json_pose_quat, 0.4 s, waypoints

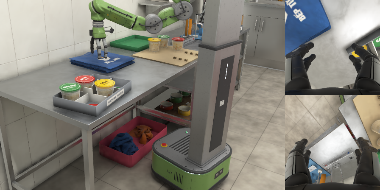R 297 -510 210, 0 0 -100, 40 91 0, 126, tips 18 -74 147, 18 74 147, -18 74 147, -18 -74 147. L 332 514 133, 0 1 -100, -95 31 1, 98, tips 19 57 147, 18 -57 147, -18 -57 147, -18 57 147. Base. Camera -996 1499 610, 64 -65 -40, -70 -71 2
{"right": {"position": [0.297, -0.510, 0.210], "rotation": [0.000, -0.207, -0.978, 0.002], "gripper": 0.126, "thumb": [0.018, -0.074, 0.147], "index": [0.018, 0.074, 0.147], "middle": [-0.018, 0.074, 0.147], "ring": [-0.018, -0.074, 0.147]}, "left": {"position": [0.332, 0.514, 0.133], "rotation": [0.003, -0.588, 0.809, 0.007], "gripper": 0.098, "thumb": [0.019, 0.057, 0.147], "index": [0.018, -0.057, 0.147], "middle": [-0.018, -0.057, 0.147], "ring": [-0.018, 0.057, 0.147]}, "base": [0.000, 0.000, 0.000]}

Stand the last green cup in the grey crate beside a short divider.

{"right": {"rotation": [0.000, -0.207, -0.978, 0.001]}, "left": {"position": [0.402, 0.379, 0.132], "rotation": [0.002, -0.579, 0.815, 0.000]}}
